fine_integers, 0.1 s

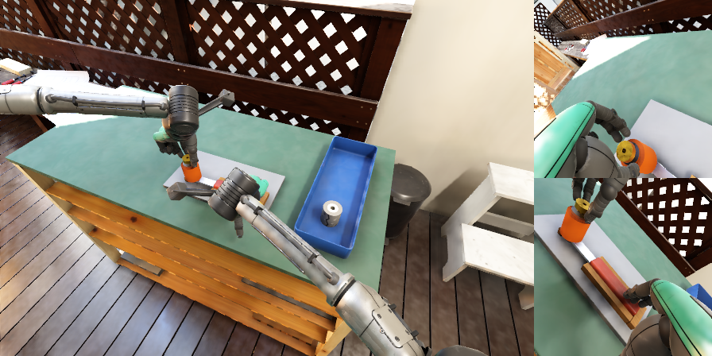R 495 165 47, 1 1 -100, 87 49 2, 96, tips 15 -12 123, 21 106 124, 4 106 125, -13 107 122, -28 104 102. L 520 357 98, 1 0 -100, -25 -97 0, 36, tips 15 -21 124, 23 -72 125, 7 -72 125, -10 -40 66, -22 -39 59. Base. Camera 235 -81 541, 56 38 -74, 56 -83 -1
49469,16532,4681,15793,27087,255,9600,1500,-1211,12304,2110,10567,12423,400,10631,12504,-1253,10671,12162,-2814,10437,10222,51982,35691,9836,-31156,3952,-189,3553,1528,-2129,12449,2339,-7174,12544,653,-7191,12493,-996,-4036,6584,-2163,-3881,5947,0,0,0

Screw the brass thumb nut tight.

49406,16455,4300,15868,27174,43,9600,1492,-1201,12307,2112,10562,12425,410,10344,12594,-1256,10666,12164,-2816,10434,10224,51980,35714,9695,-31061,-4100,1,3456,1528,-2229,12449,2339,-7074,12544,652,-7195,12490,-999,-4050,6542,-2084,-3946,5966,7,-4,-1
